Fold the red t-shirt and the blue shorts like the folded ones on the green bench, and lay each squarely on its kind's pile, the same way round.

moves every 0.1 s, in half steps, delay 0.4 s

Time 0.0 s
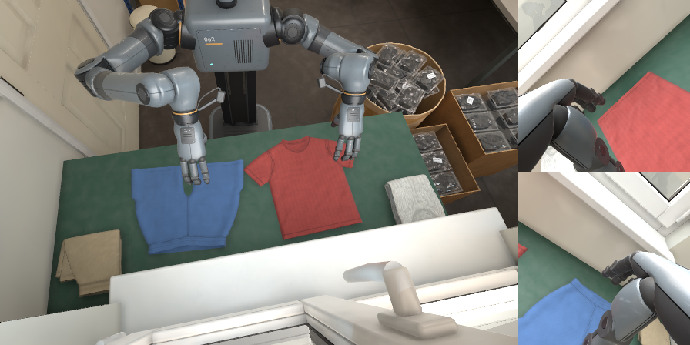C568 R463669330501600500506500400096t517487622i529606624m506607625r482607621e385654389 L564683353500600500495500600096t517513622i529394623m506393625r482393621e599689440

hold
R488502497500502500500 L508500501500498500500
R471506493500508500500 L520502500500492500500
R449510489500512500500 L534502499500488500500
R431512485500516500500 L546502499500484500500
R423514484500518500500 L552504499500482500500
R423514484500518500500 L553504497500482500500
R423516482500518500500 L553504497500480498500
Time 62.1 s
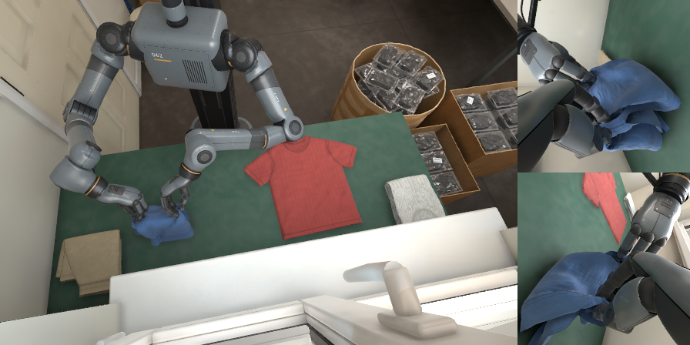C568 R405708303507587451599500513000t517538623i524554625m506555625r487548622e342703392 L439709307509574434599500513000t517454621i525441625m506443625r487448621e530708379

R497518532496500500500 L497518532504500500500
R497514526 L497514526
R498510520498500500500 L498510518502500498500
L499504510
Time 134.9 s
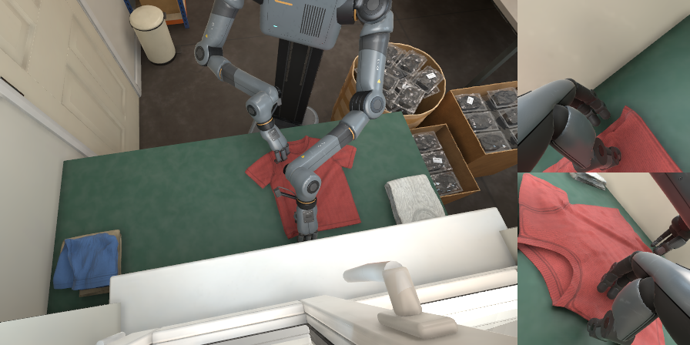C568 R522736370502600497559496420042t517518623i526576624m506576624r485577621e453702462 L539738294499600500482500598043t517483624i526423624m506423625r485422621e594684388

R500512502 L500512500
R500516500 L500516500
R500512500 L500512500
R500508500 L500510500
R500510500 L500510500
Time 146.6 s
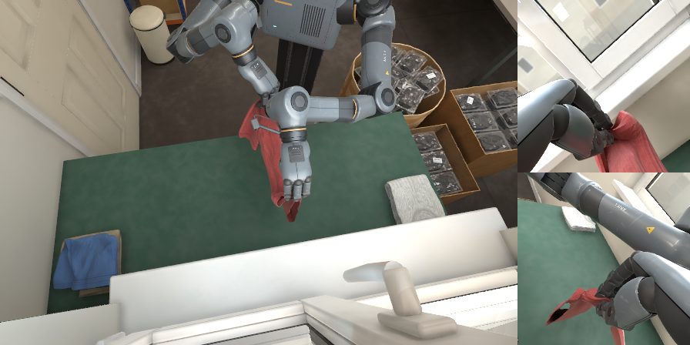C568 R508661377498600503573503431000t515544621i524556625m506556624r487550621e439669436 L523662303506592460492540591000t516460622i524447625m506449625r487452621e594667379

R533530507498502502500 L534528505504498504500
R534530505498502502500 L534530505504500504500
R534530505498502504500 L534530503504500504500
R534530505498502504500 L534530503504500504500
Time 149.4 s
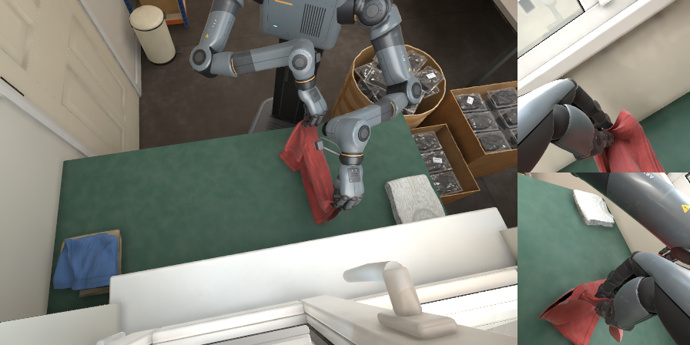C568 R547694382487599498567507426000t515544621i524556625m506556624r487550621e457678428 L562695307491596474485525596000t516460622i524447625m506449625r487452621e627684400

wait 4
R514502501498502502500 L514502503
R528504505 L528504505502500500500
R541508508 L540508506504500502500e532494519
R551512509500500502500 L547512509504500502500
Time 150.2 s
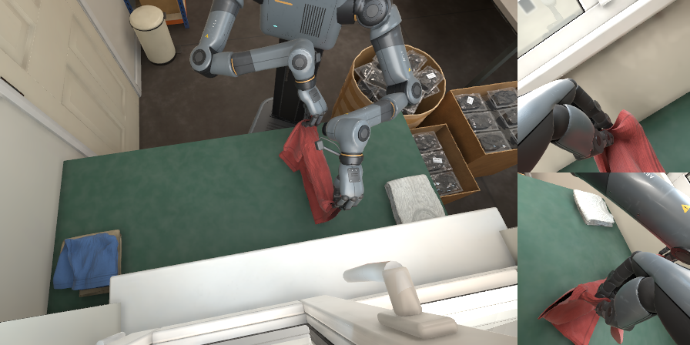C568 R547694382487599498567507426000t515544621i524556625m506556624r487550621e457678428 L562695307491596474485525596000t516460622i524447625m506449625r487452621e627684400

R552516507500502504500 L551516509504500502500
R552518507 L550516507504500502500
R550520507498502502500 L548518507
R545522509 L546522507504500500500
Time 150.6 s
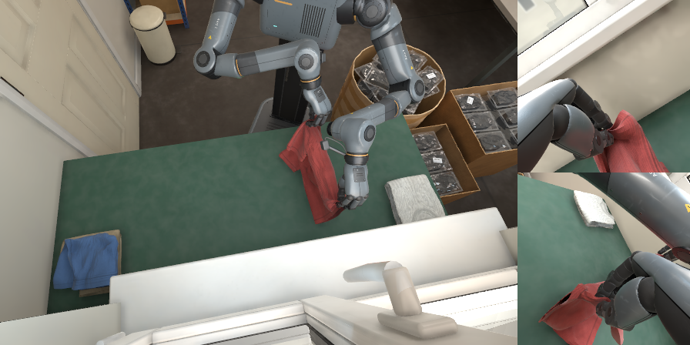C568 R553696383486599497566507425000t515544621i524556625m506556624r487550621e464678425 L568697308490596475485523596000t516460622i524447625m506449625r487452621e633683404

R543524508 L544526506506502503500
R544528506500500502500 L544528504506502503500
R542532506498502502500 L544530504504500502500
R540534506498502502500 L542536504504500502500
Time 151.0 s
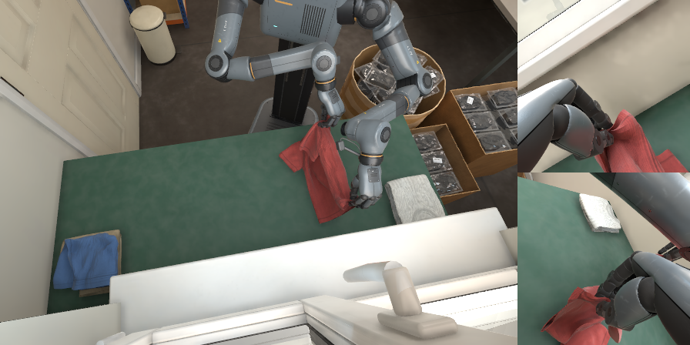C568 R565700384484599497565508424000t515544621i524556625m506556624r487550621e473679422 L579701310489597478485521597000t516460622i524447625m506449625r487452621e640683411

R538536506 L540538506506500503500e518494524
R538538506500500502500 L538540506506500505500e518494522
R538542506e529490493 L538542504506502505500
R536540504498502502500e524476484 L538542504
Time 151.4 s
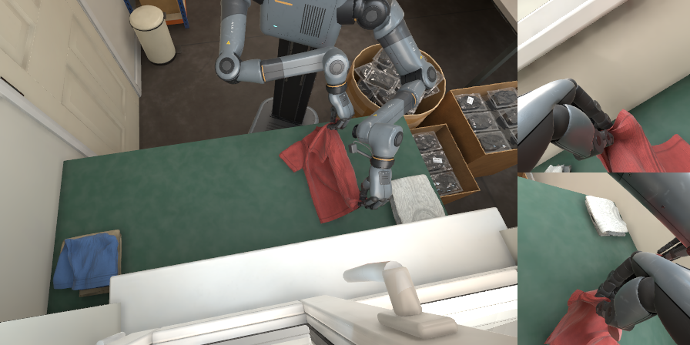C568 R574707386482598497564509423000t515544621i524556625m506556624r487550621e481679421 L589707311486597481485517598000t516460622i524447625m506449625r487452621e644683417

R534540503e526474484 L536540504506500503500
R534540505e527476487 L534540503508500503500
R532540505500502500500e531476489 L534540503508500503500
R528540503498502502500e531478491 L532540503506498503500
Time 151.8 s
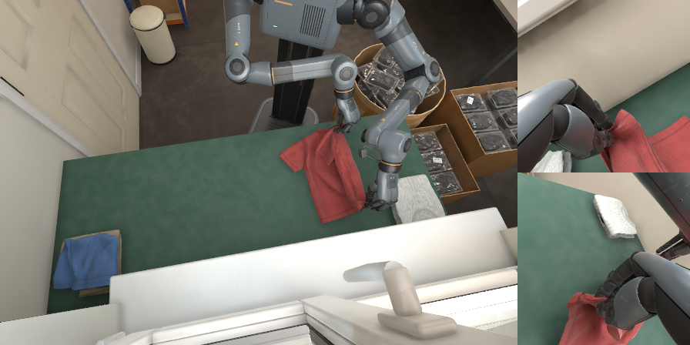C568 R583715387481598497563510423000t515544621i524556625m506556624r487550621e488677420 L597716312483598486486512598000t516460622i524447625m506449625r487452621e647682422

R524532502e527482493 L526532501504498502500
R516522502500502500500e519486496 L516522502504500502500
R508510501 L508510501
hold
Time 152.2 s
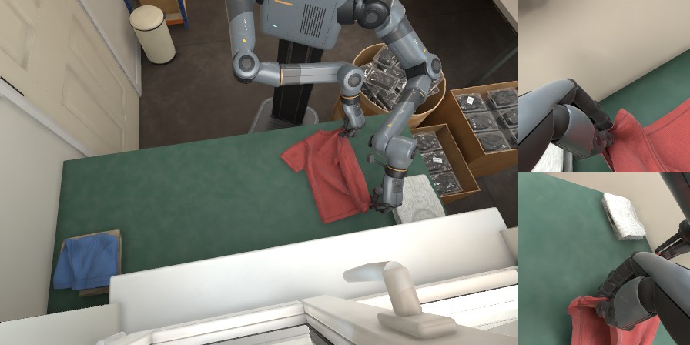C568 R590725388479598496562510422000t515544621i524556625m506556624r487550621e495672417 L604726313481598491486507599000t516460622i524447625m506449625r487452621e648682424

hold
hold
hold
R502502504500498498500e498494496 L504502504502500496500
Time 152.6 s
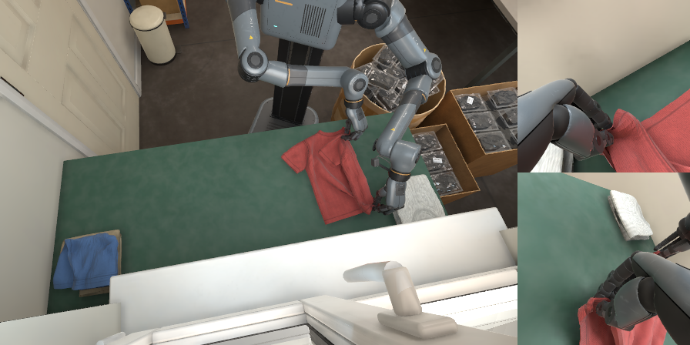C568 R593729388479598496561510422000t515544621i524556625m506556624r487550621e498670417 L608730313480598493485504599000t516460622i524447625m506449625r487452621e648682425

R503502510e497488494 L509502511503498494500
R505504515500498496500e499488494 L513504515503498492500
R506506519503498494500e496492496 L516506518505498488500
R506510519503498494500e496498500 L516508520505496488500
R506510519500498496500 L514510518505496488500
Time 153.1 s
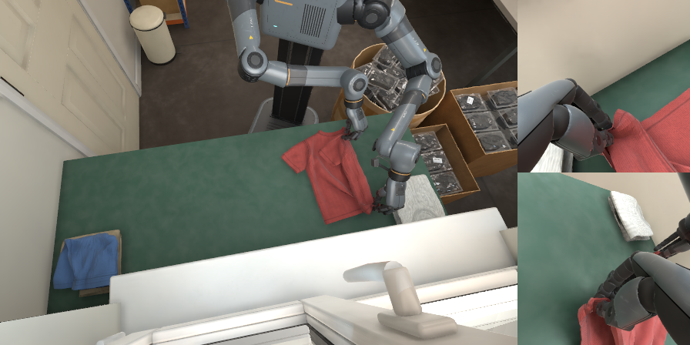C568 R594729389480598496562510422000t515544621i524556625m506556624r487550621e497669416 L608730314482598494485504599000t516460622i524447625m506449625r487452621e649681425

R504514519500498496500 L512514517505496488500
R504516519502498496500 L512516517505496490500
R505512513502498496500 L509514513503496494500
R505508511500498496500 L505510509502496496500
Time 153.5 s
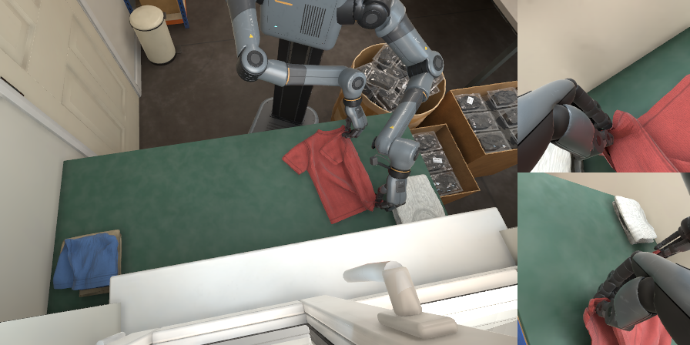C568 R595731392483599497564508423000t515544621i524556625m506556624r487550621e497668416 L612732318489599497483502598000t516460622i524447625m506449625r487452621e650680427

R501506506 L502506504502498496500
hold
hold
hold
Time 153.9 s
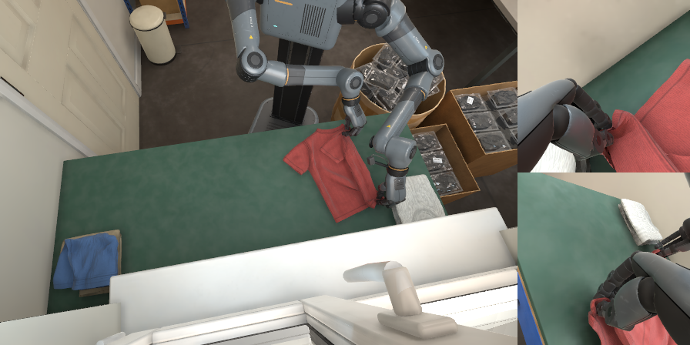C568 R596734396486599498565507424000t515544621i524556625m506556624r487550621e496670417 L614735321496600499480500598000t516460622i524447625m506449625r487452621e650681428

hold
R498498502t506525487i499483492m500491496r500502500 Lt505471486i498520491m500509495r500498501
R496500504t503505497i500498498m500503499r499512501 L502500496t502491495i500502497m500496498r499487502
R495500506t502481502i501515500m500516500r498524501 L503500494t501516501i502483500m500480500r498477501
R495500508t501472503i502518500r498524500 L501498492t501525502i502477500m500475500r498476500
R493500507t501470502i502521500m500517500 L501498490t501528502i502476499m500479500
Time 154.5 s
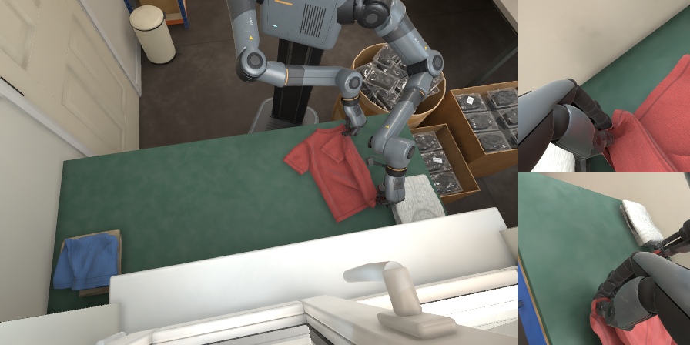C568 R596734396487599497565507425000t515544621i524556625m506556624r487550621e496671417 L615735321497600500479499598000t516460622i524447625m506449625r487452621e650681427

R493500505t500484501i501511500r499506499 L501500490t500514500i501488499m500490499r499491499
R493498505t500495500i500504500m500505500 L501500492t500504500i500497500m500497500
R495496508 L501498492t500499500
R495496510t500501500 L503496492
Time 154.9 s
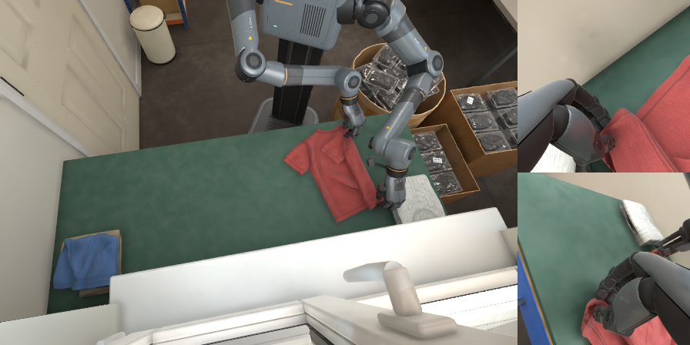C568 R595734397487599497565507425028t517525624i526570625m506570624r485574622e495671417 L615735320497600500479499598031t517476624i526430625m506428625r485429622e650681426

R493496507 L503494492m500501500
R493494505 L501494492
R493492505 L501492492
R493490507 L501490492
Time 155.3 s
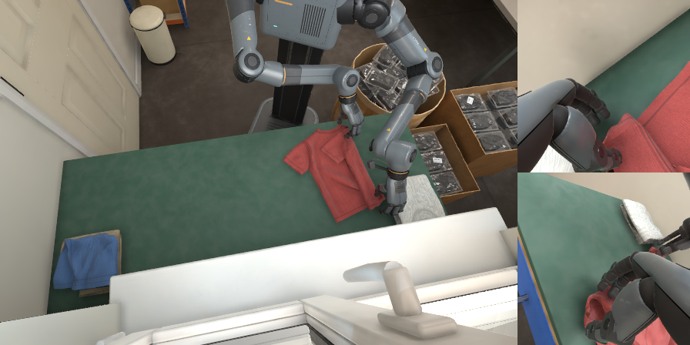C568 R594734399487599497565507425045t517516624i526577625m506577624r485577621e493671417 L615735318497600500479499598045t517484624i526423625m506422625r485423621e649681425

R495486508 L503486490
R495480508 L503480492
R495476506 L501474494
R496468504e497470486 L500466496
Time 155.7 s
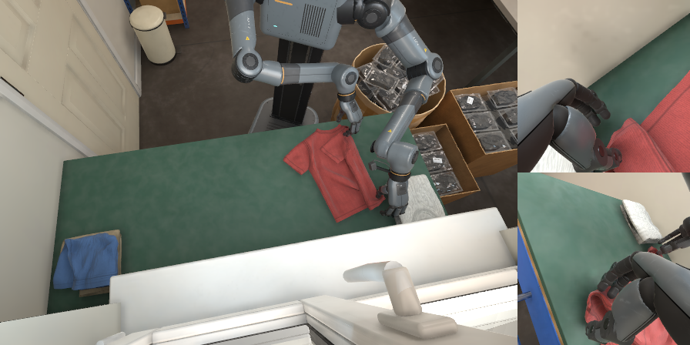C568 R593732400487599497565507424045t517516624i526577625m506577624r485577621e492671416 L616734316497600500479499598044t517484624i526423625m506423625r485423621e649680423

R498462502e500450478 L500460498
R500458498e504444478 L500460502
R502460496e506446482 L500460504
R502464496e507452487 L499464506
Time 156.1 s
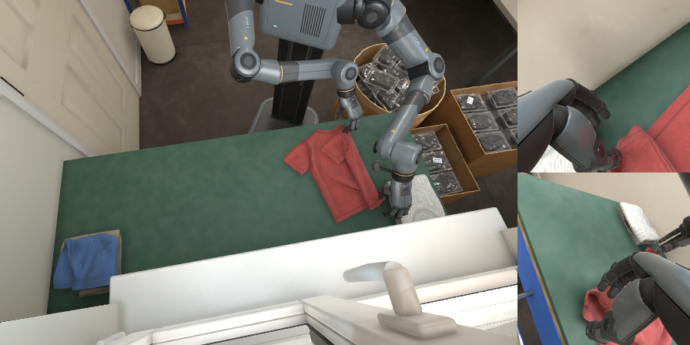C568 R592728402487599497565507424045t517516624i526577625m506577624r485577621e491668415 L616729314497600500479499598044t517484624i526423625m506423625r485423621e649678422

R502472496e503468492 L497472506
R502484496e504482496 L498484504
hold
R500500500
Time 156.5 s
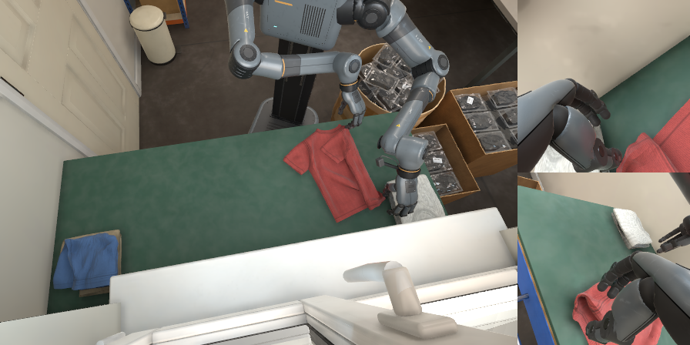C568 R592719401487599497565507425045t517516624i526577625m506577624r485577621e492656411 L616720315497600500479500598044t517484624i526423625m506423625r485423621e651675422

hold
L498500500
R498504496500502500500e500494498 L488502501
R497508492500504498500e498492498 L476506500500498500500
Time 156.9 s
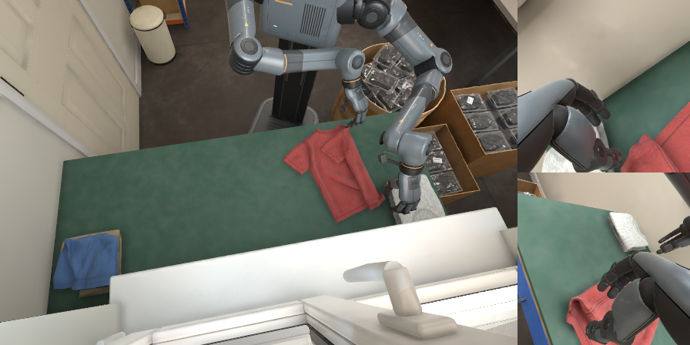C568 R592716401487599497565507425045t517516624i526577625m506577624r485577621e492654410 L616717315497600500479499598044t517484624i526423625m506423625r485423621e652674422

R495514489500504496500e494498499 L464512500500496498500
R493520487500504496500e494506501 L456518500500494498500
R493522487500506496500 L456522500500494498500
R495522487500506496500 L460524500500494496500
R497526488500506496500 L464526502500494498500
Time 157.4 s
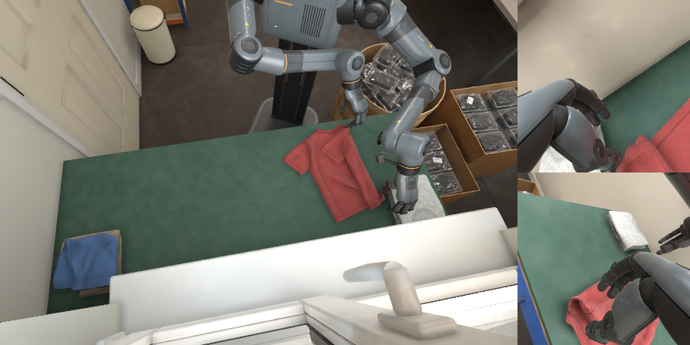C568 R592717400488599498564506424045t517516624i526577625m506577624r485577621e492653410 L613718315497600500478499598044t517484624i526423625m506423625r485423621e650676420

R497528488500506496500 L468528501500496498500
R497530490498506496500 L472532501498496498500
R497532490498504496500 L476536504500496500500
R499534490500504496500 L478540502
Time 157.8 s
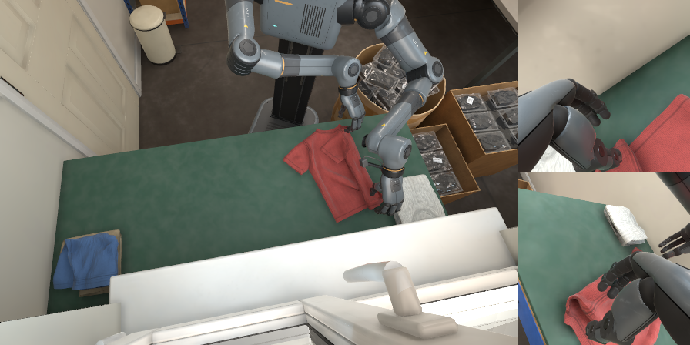C568 R591722397490600499561505421045t517516624i526577625m506577624r485577621e490656411 L603723315499600500474500597044t517484624i526423625m506423625r485423621e645681416

R499534490500504498500 L480542502500498500500
R499528494500504498500 L486534503
R498522496 L492524501498498500500
R498512498500502498500e497516506 L496512502
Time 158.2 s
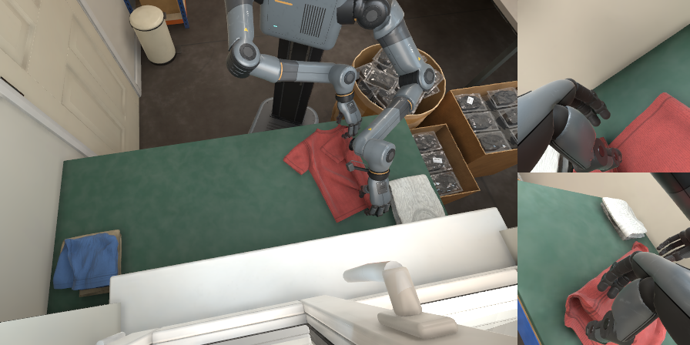C568 R590729394493600499558503419045t517516624i526577625m506577624r485577621e490660412 L597731316500600500471500596044t517484624i526423625m506423625r485423621e640685415

hold
L500500500
hold
R500500500
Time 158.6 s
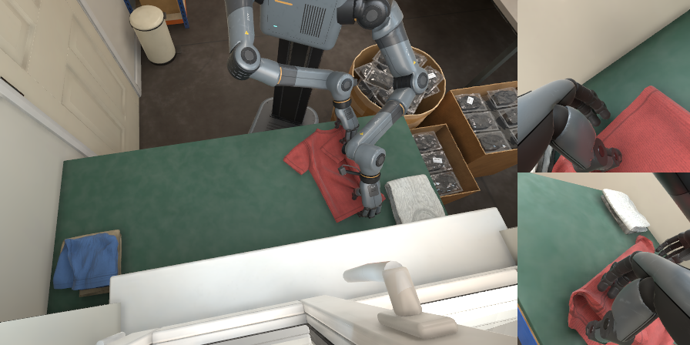C568 R590735393494600499556503417045t517516624i526577625m506577624r485577621e490664413 L594738316500600500470500595044t517484624i526423625m506423625r485423621e638688415

R500506500 L500506500
R500514500 L500514500
R500516500 L500516502
R500514500 L500514502
R500510502 L500514502
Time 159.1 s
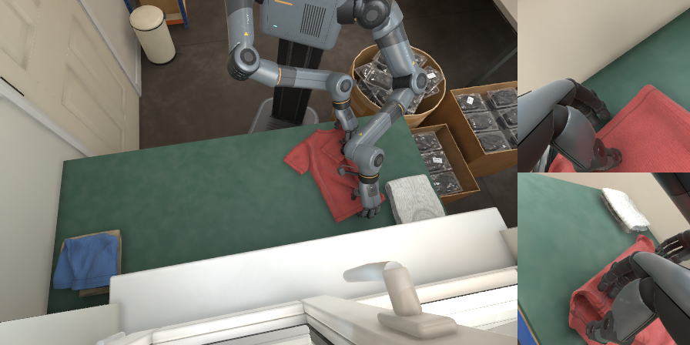C568 R590735392495600499556502417045t517516624i526577625m506577624r485577621e490665414 L594738316500600499470501595044t517484624i526423625m506423625r485423621e638688415

L500514500502500500500
R500508500 L502512500
hold
L502510500
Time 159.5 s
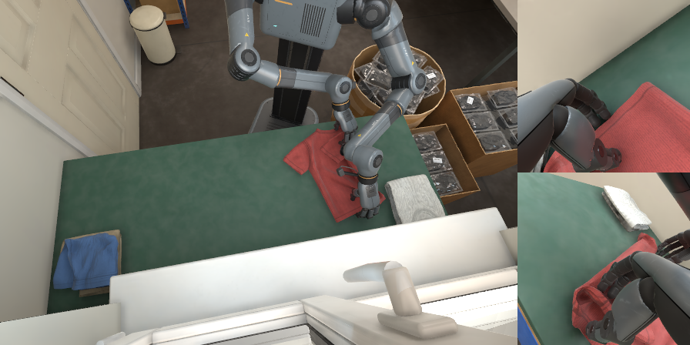C568 R590738393495600499555501417044t517516624i526577624m506577624r485577621e490666414 L594740316500600499470501595044t517483623i526423625m506423625r485423621e637689416

hold
Rm500500501
hold
Ri500500501
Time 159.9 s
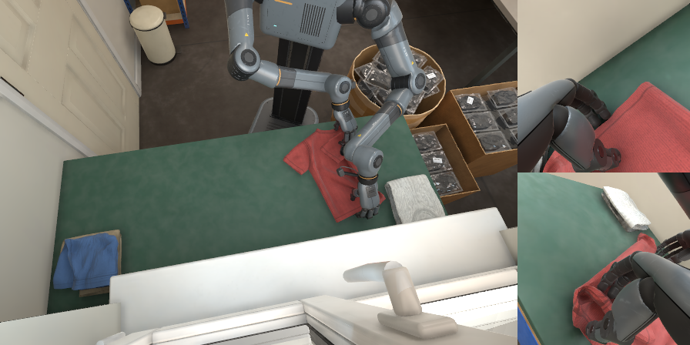C568 R590738393496600498555501417044t517516624i526577625m506577625r485577621e490666414 L594740316500600500470500595044t516483623i526423625m506423625r485423621e637689415

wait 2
Lt501495501i499506500m500506500r501506500
Ri500501500 Lt500489501i499512500m500512500r501511500
Lt500488500i499513500m500512500r501512500
L502512500t501497500i499507500m500506500r500505500
Lt501490498i500505499m500502499r501506500
Lt503475493i499511496m500505498r501507500
Rm500500499 Lt504462487i499518493m500509496
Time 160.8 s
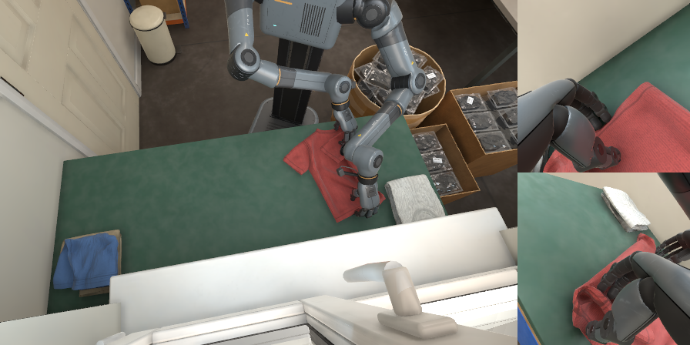C568 R590737393496600498555501417045t517516624i526577625m506577625r485577621e490666414 L594740316499600500470500595030t516480625i525433625m506433625r486432621e637689415

Lt505462485i499517493m500509496
Lt503479491i499510496m500507498r500502500
Ri500501500 L502506498t503485494i499509497m500505499r500502500
L502508498t502489497i499507498m500504500r500503500
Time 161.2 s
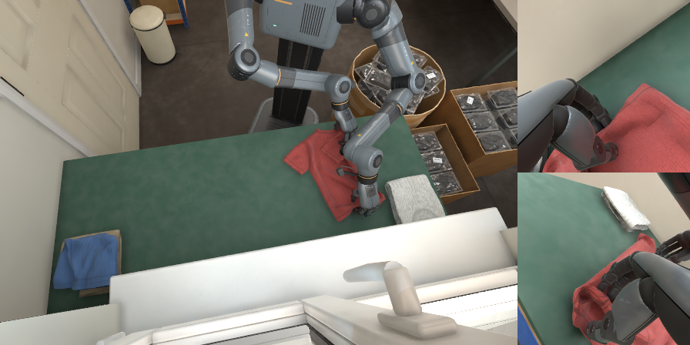C568 R590738393496600498555501417044t517516624i526577625m506577625r485577621e490666414 L594741316500600500470499595003t517461620i524446622m506439623r486440621e637689416

L502510498t501494499i500505499m500503500r500503500
Rm500500501 Lt501497500i500504500r500503500
Lt501500501i500503500m500502500r500503500
Lt500502501i500501500
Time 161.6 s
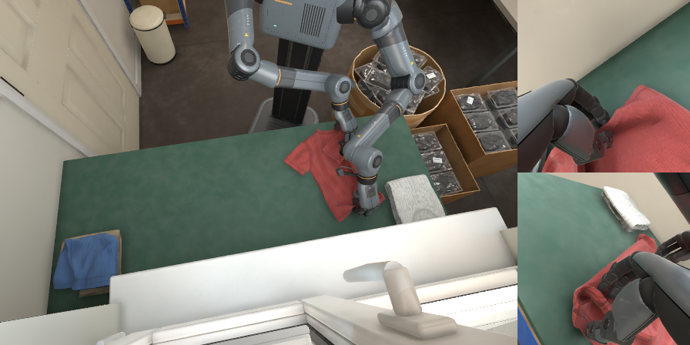C568 R590738393496600498555501417045t517516624i526577625m506577624r485577621e490666414 L594741316500600500470500595000t517460620i524444623m506441623r487443621e637689416

L502514500t500502501r500502500
Lt500503501m500501500
L502512502t500504501i500499500
Lt500505502
hold
Lt500505502
Li500500501
Lt500506502
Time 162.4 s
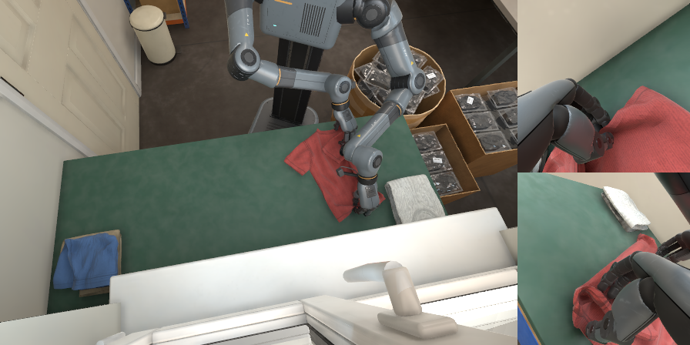C568 R590738393496600498555501417044t517516624i526577625m506577625r485577621e490666414 L594740316500600499470501595002t517461621i524444624m506442624r487447621e637689416

hold
Lt501497499i500504498m500502499r500501500
Rm500501500 L502512502t502485495i499511496m500506498
Lt504474488i499517492m500510496
Lt504471485i499518491
Li498519491m500511495r500501500
Lt505471485
Lr500501500
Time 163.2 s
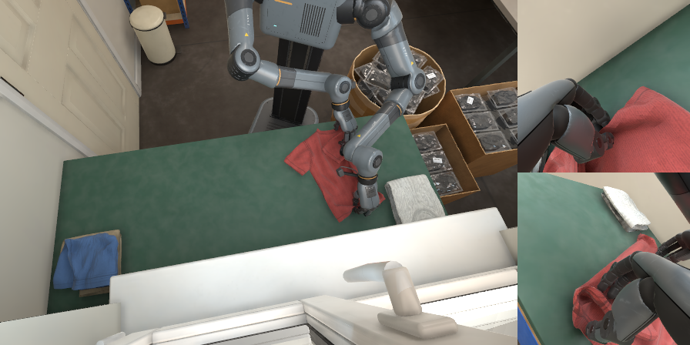C568 R590738393496600498555501417045t517516624i526577625m506577625r485577621e490666414 L594740316500600499470501595000t517460622i524445624m506442624r487448621e637689416

Li498520491m500511495r500502500
Lt505471485m500512495
L500508500
L498504498502502500500t505470485
Ri500501501 L494498495502506500500i498521490r500501499
L491494493502510498500
L487494491502512498500t505470484m500511495
L483496490500512500500t505469484i498522490r500501500
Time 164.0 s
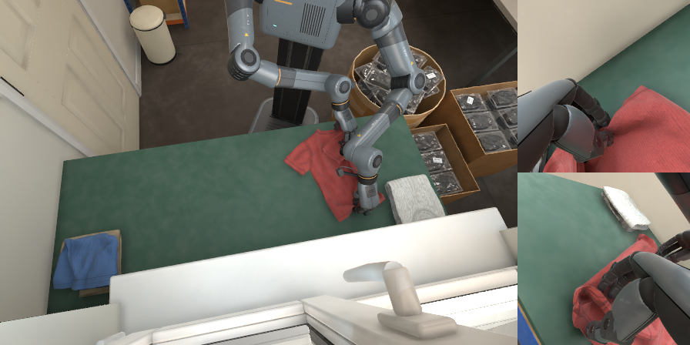C568 R590738393496600498555501417045t517516624i526577625m506577624r485577621e490666414 L594740316500600500470500595000t517460621i524445624m506444624r487450621e637689415

Ri500502500 L483498492500512500500m500511495
L481498492500512500500
L481498492500512502500i498523489m500512494r500501500
L479500492500512502500
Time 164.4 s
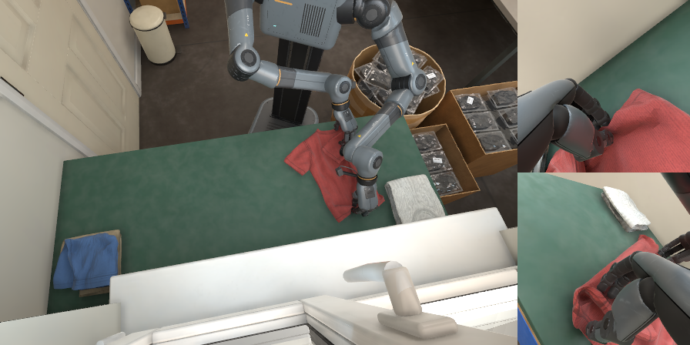C568 R590737393496600498555501417044t517516624i526576625m506577624r485577621e490666414 L592739315501600501477499597000t517459622i524445625m506445624r487451621e636688414

L477502492500512500500t505468483
Ri500502500 L477500494500512500500
L479500494500512500500
L482500494500508500500t506468483
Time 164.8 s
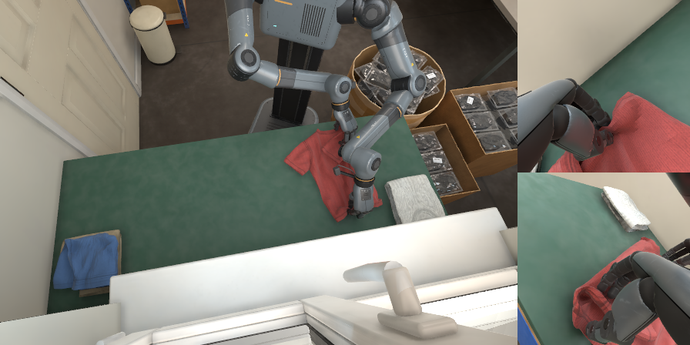C568 R590738393496600498555501417044t517516624i526576625m506577624r485577621e490666414 L587739313500600501486499599000t516459622i524445625m506445624r487452621e635687412

L490502497500504500500
Rm500500501
hold
L500500498
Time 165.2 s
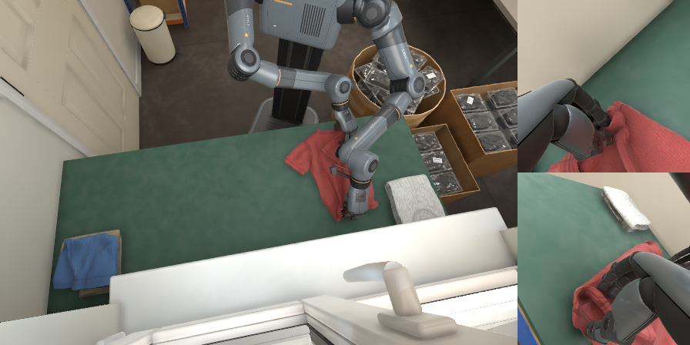C568 R590738393496600498555501417044t517516624i526577625m506577624r485577621e490666414 L582739312500600501495499600000t516459622i524446625m506445624r487452621e634687410

hold
Ri500502501m500501500 L500500498
L500498496500502500500
L501496492
Ri500503500 L503494490500502502500
L503494490500504502500
